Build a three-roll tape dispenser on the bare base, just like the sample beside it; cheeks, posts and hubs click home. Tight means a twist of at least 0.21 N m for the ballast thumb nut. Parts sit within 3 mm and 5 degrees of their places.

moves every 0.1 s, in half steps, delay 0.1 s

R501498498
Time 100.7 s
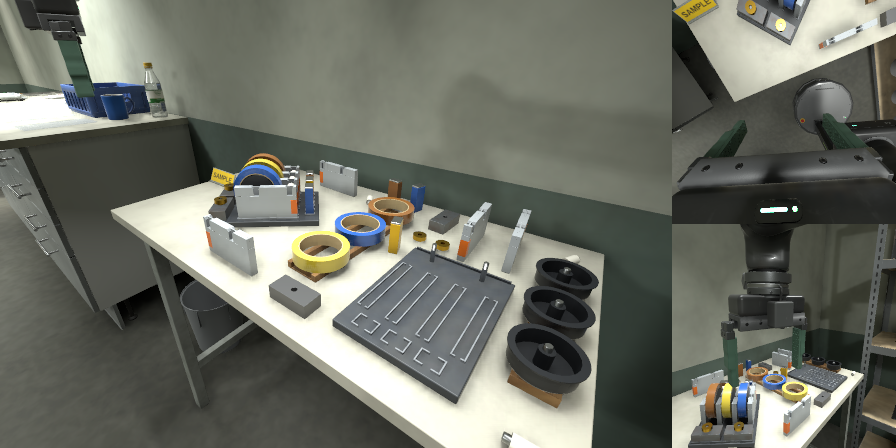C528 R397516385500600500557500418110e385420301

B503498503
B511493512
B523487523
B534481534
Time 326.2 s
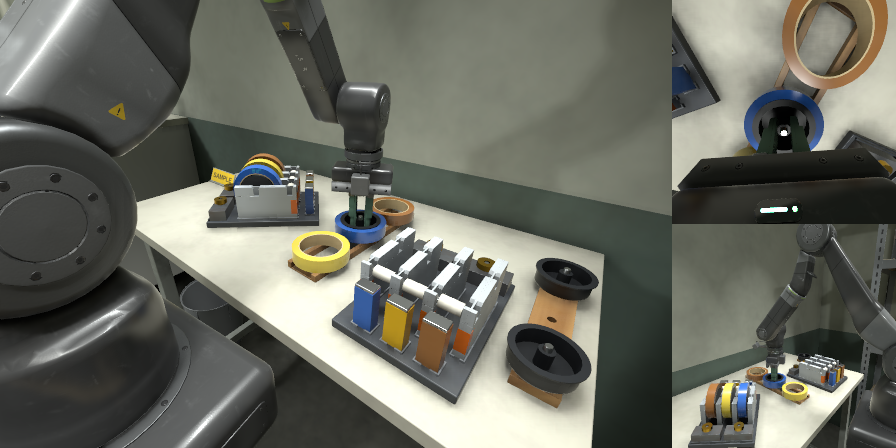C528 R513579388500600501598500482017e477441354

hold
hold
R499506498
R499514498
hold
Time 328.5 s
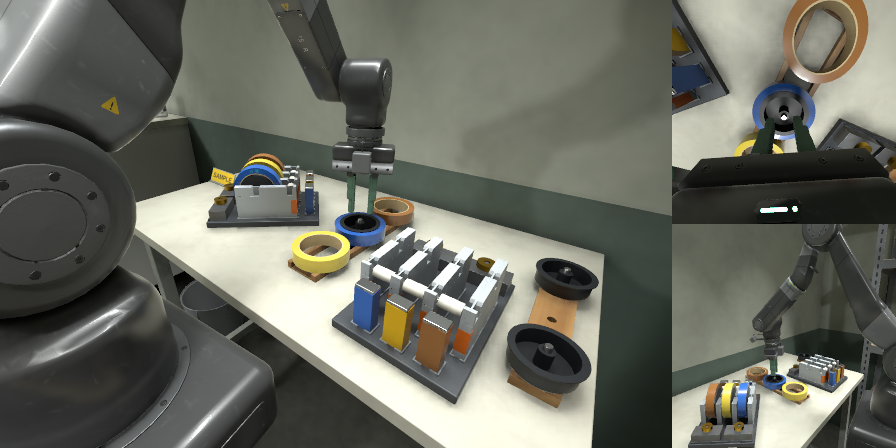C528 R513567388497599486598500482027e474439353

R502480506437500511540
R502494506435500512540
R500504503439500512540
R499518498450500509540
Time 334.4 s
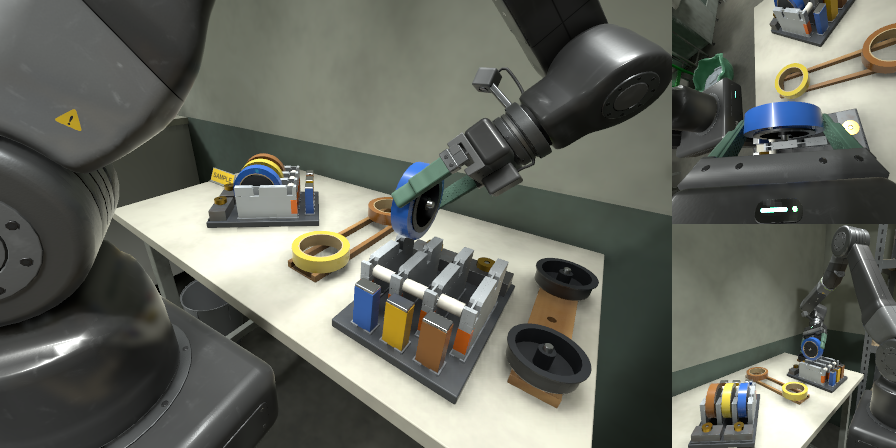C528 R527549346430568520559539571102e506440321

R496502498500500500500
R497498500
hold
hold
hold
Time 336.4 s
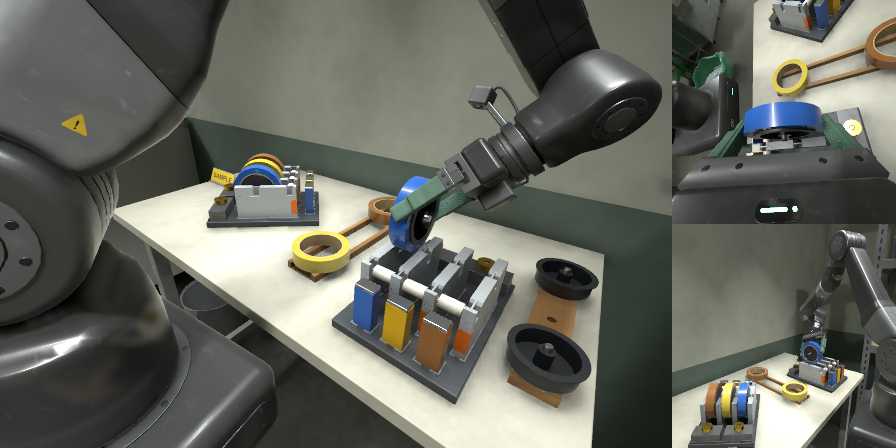C528 R527554346430568520559539571102e509443323

R497534500
R497532500
R497524500
R497520500
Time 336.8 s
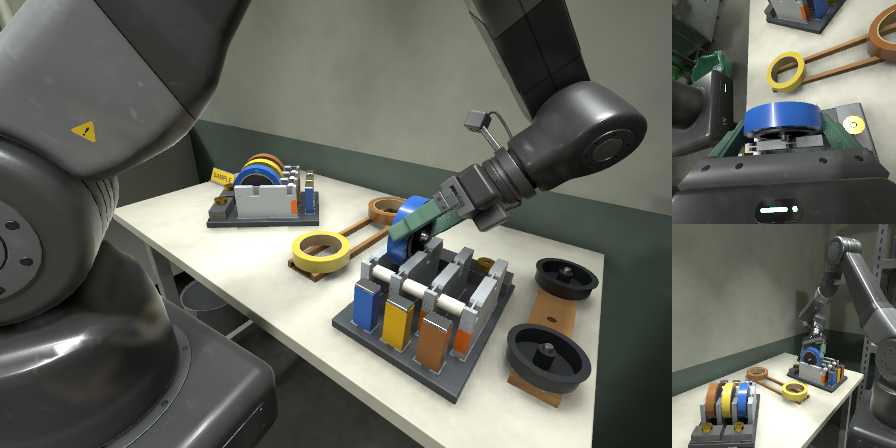C528 R527561346430568520559539571102e513447325

R497518500
R497518500
R499518498
R499518498
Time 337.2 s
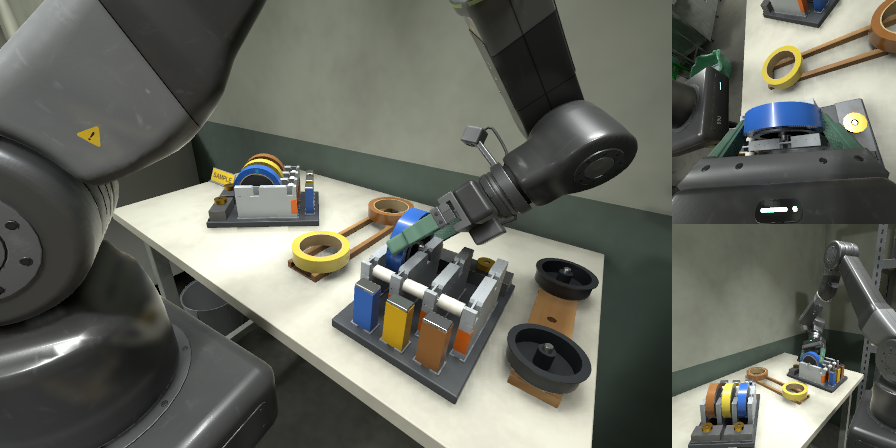C528 R527566346430568520559539571102e515449326

R497514500
R497508500
hold
R497500500
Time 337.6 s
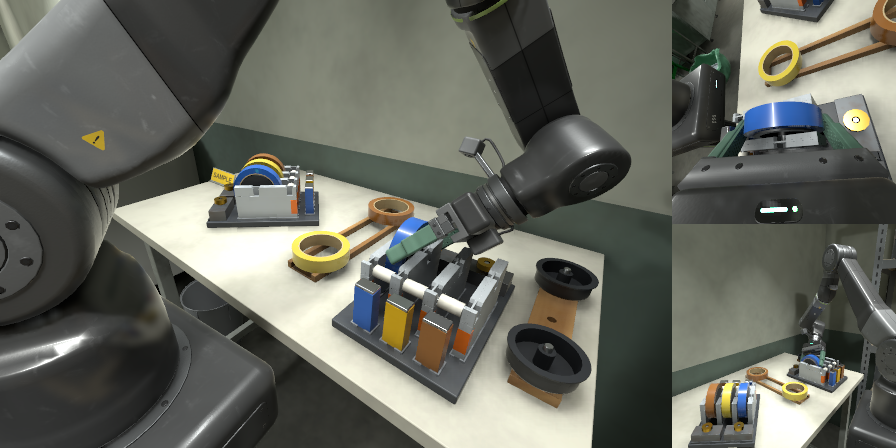C528 R527568346430568520559539571102e516451326

hold
hold
R497500500500500500510
hold
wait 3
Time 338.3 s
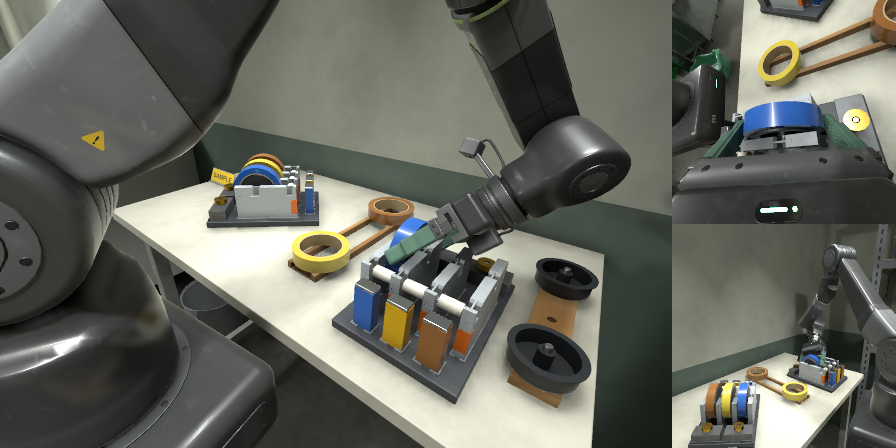C528 R527569346430568520559539571110e516451326

hold
hold
hold
hold
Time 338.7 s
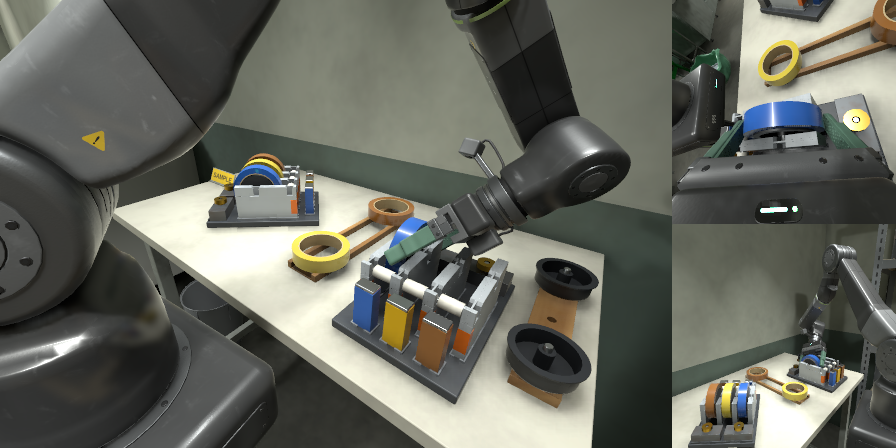C528 R527569346430568520559539571110e516451326

hold
hold
hold
R500488503
R505474506
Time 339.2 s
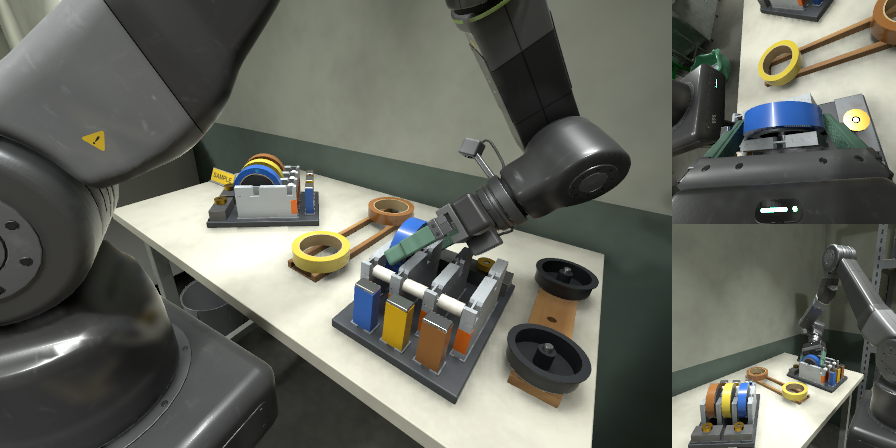C528 R527568346430568520559539571110e516450326

R513452511499502498500
R523436511496506495500
R535438494492514486500
R549454472488526477460
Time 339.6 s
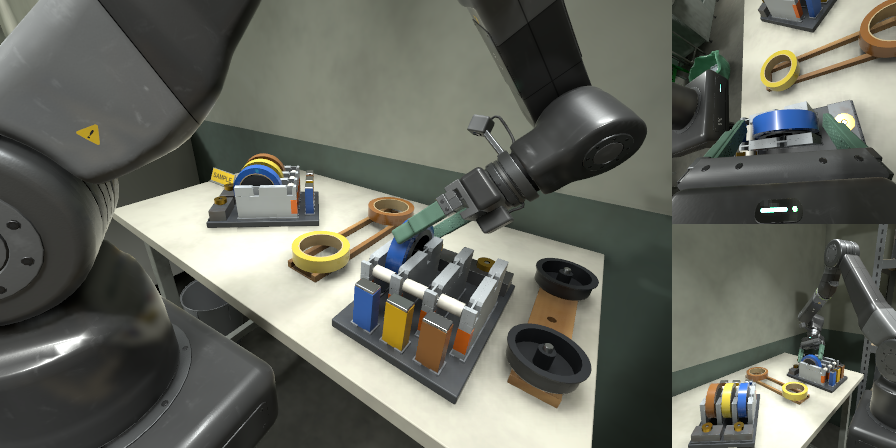C528 R531558348432571521562539568110e510444323

R559480442480536465460
R565502419474542457460
R565516406470542455460
R565522402468542456460
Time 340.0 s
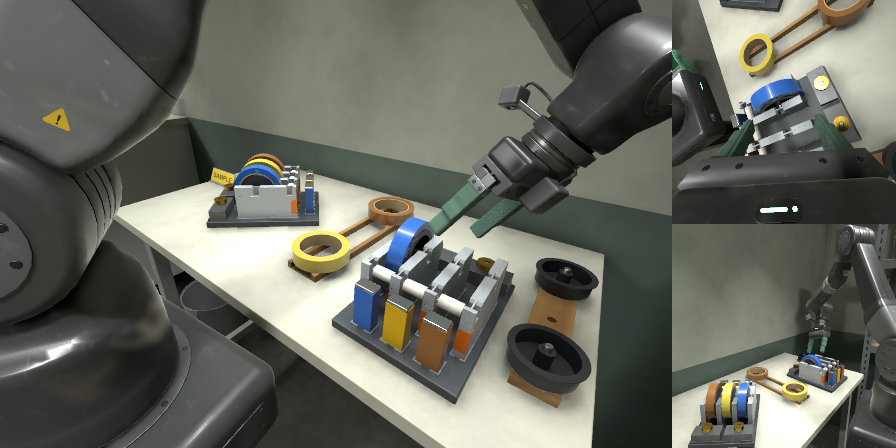C528 R545555334460589523586528542070e502436313

R563528403467538457460
R558534409466532460460
R545540428472524468475
R530544449479516478500
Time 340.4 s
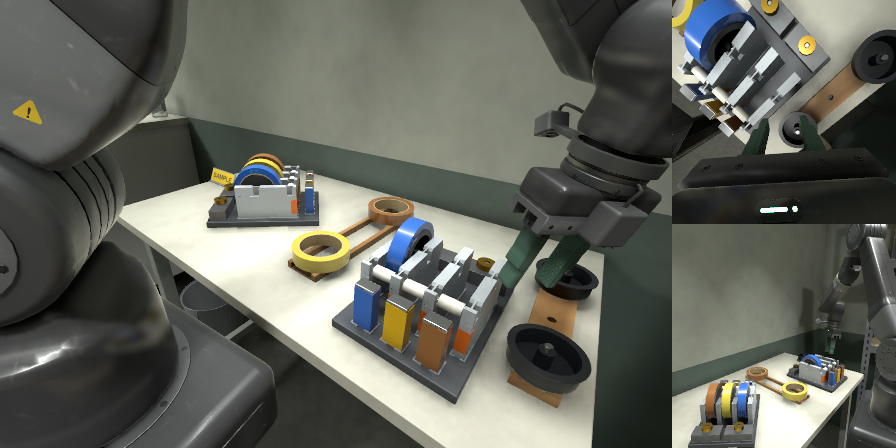C528 R558561315492599508599507514030e501434310

R516538471486508488500
R505528486
R499514496
R497504500499500498500
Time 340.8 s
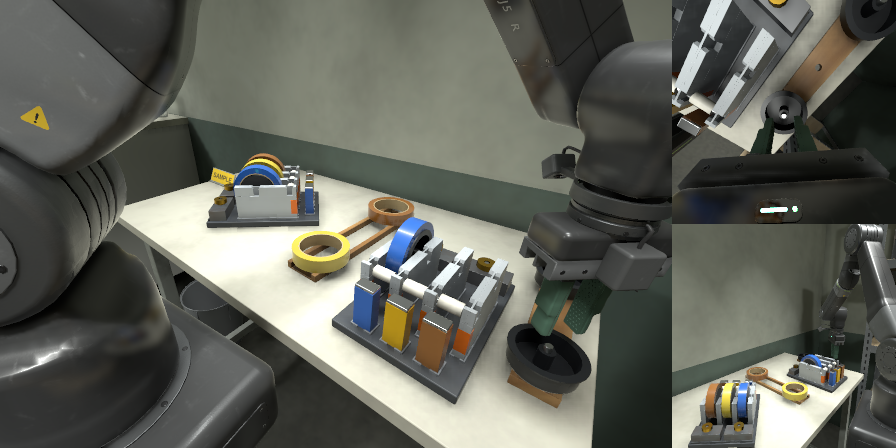C528 R561569309499600500600501508029e505437310

R497500500
hold
hold
R497506500
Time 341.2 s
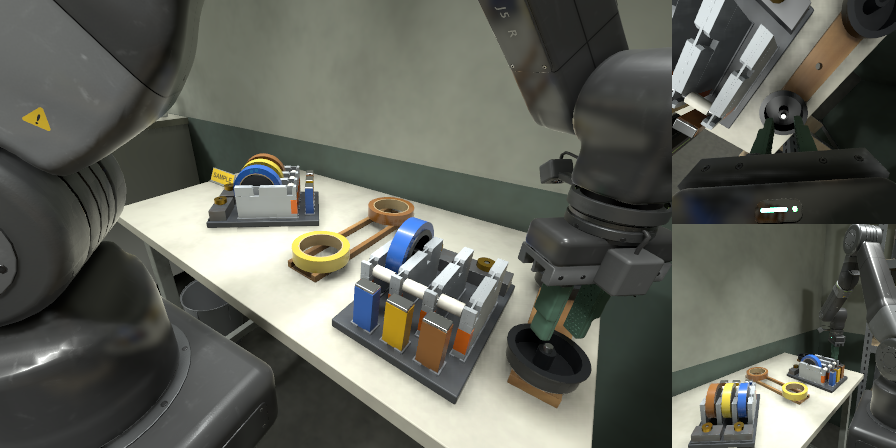C528 R561569309500600500600500508029e505437311

R497516500
R497530500
R497538502
R497538502
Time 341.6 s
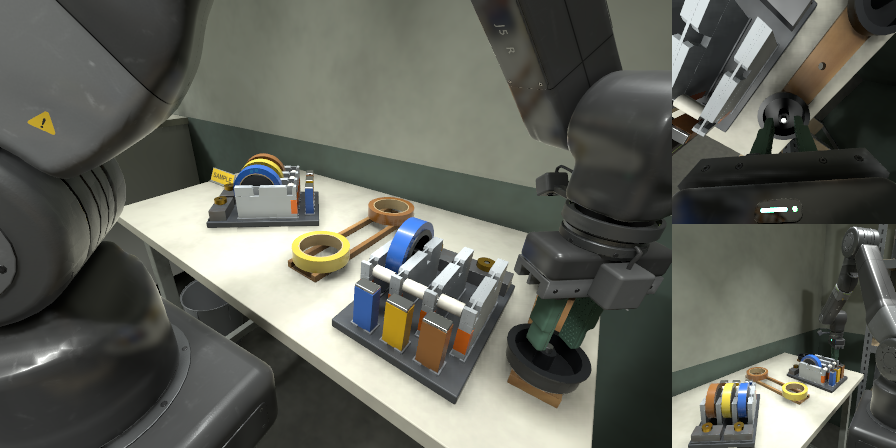C528 R561575309500600500600500508029e509440312

R497534500
R497524500
R497514500
hold
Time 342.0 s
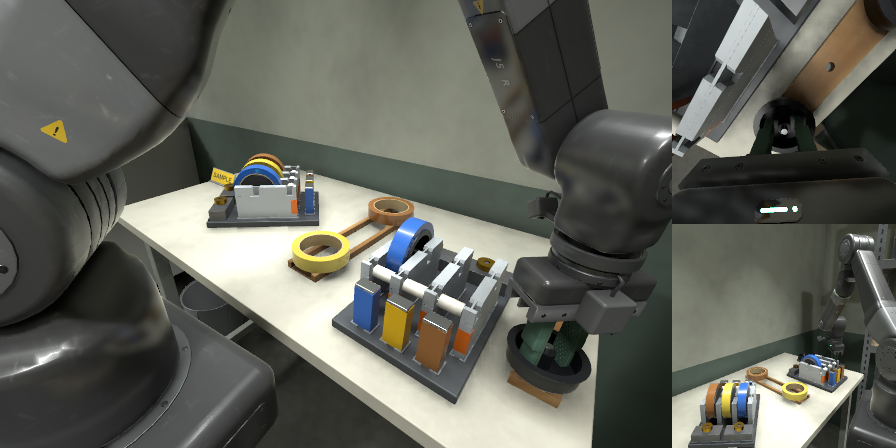C528 R561581309500600500600500508029e512443313

hold
R497500500500500500472
hold
hold
hold
